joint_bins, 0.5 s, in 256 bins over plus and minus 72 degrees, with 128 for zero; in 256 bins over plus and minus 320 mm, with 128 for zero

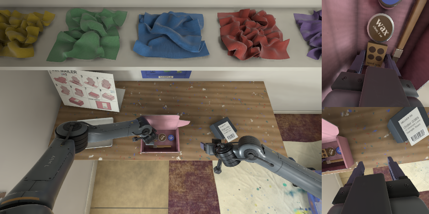R joints 10 64 -51 129 -56 -55 122, 288 -264 180, 27 1 -96, 1 -100 0, 70. L joints 50 17 -105 79 -51 -37 55, 349 65 20, 9 1 -100, -100 0 -9, 59. Torso joints 730. Base. Camera 216 0 937, 36 0 -93, 0 -100 0

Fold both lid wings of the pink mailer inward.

130 139 130 122 156 165 62 136 138 147 139 168 103 125 150 135 128 128 128 128
